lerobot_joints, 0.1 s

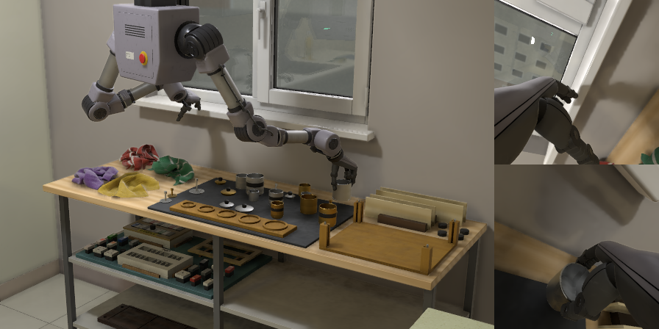R joints 21 11 61 14 -45 -7, 587 -370 92, 0 0 -100, 100 -1 0, 64, tips 14 9 124, 24 88 126, 5 87 125, -11 40 62, -27 38 55. L joints -22 24 139 155 72 -163, 380 337 285, 21 55 -81, -94 -10 -31, 96, tips 15 12 123, 26 -105 124, 5 -106 125, -16 -106 122, -40 -102 103. Torso joints 646. Base. Camera -1452 -2158 970, 63 72 -28, 76 -65 1
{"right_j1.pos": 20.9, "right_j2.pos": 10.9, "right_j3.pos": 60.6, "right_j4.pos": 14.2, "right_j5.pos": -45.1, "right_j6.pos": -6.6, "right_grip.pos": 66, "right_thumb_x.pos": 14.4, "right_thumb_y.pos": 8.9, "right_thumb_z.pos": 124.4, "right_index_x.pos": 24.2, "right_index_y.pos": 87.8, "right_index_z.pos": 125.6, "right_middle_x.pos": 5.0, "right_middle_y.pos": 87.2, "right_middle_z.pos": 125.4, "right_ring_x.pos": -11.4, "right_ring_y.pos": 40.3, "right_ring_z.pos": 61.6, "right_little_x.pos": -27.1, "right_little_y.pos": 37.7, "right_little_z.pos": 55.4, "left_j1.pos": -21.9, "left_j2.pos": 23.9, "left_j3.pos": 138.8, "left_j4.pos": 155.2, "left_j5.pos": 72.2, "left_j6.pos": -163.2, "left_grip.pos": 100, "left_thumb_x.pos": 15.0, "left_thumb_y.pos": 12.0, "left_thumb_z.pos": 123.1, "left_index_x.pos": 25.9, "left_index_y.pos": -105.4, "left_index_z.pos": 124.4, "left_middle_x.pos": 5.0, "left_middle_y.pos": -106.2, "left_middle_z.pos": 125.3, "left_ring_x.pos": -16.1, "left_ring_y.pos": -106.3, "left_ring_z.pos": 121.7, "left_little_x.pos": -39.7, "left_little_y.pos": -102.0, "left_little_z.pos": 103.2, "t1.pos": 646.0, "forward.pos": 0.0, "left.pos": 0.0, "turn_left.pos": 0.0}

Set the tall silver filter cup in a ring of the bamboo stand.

{"right_j1.pos": 15.4, "right_j2.pos": 12.0, "right_j3.pos": 75.6, "right_j4.pos": 10.7, "right_j5.pos": -54.3, "right_j6.pos": 1.3, "right_grip.pos": 51, "right_thumb_x.pos": 16.8, "right_thumb_y.pos": 33.5, "right_thumb_z.pos": 121.2, "right_index_x.pos": 23.2, "right_index_y.pos": 74.9, "right_index_z.pos": 125.5, "right_middle_x.pos": 5.0, "right_middle_y.pos": 74.2, "right_middle_z.pos": 123.4, "right_ring_x.pos": -11.4, "right_ring_y.pos": 40.3, "right_ring_z.pos": 59.1, "right_little_x.pos": -27.1, "right_little_y.pos": 37.7, "right_little_z.pos": 54.0, "left_j1.pos": -21.9, "left_j2.pos": 23.8, "left_j3.pos": 138.8, "left_j4.pos": 155.1, "left_j5.pos": 72.1, "left_j6.pos": -163.3, "left_grip.pos": 100, "left_thumb_x.pos": 15.0, "left_thumb_y.pos": 12.0, "left_thumb_z.pos": 123.1, "left_index_x.pos": 25.9, "left_index_y.pos": -105.4, "left_index_z.pos": 124.4, "left_middle_x.pos": 5.0, "left_middle_y.pos": -106.2, "left_middle_z.pos": 125.3, "left_ring_x.pos": -16.1, "left_ring_y.pos": -106.3, "left_ring_z.pos": 121.7, "left_little_x.pos": -39.7, "left_little_y.pos": -102.0, "left_little_z.pos": 103.2, "t1.pos": 645.9, "forward.pos": 0.0, "left.pos": 0.0, "turn_left.pos": 0.0}
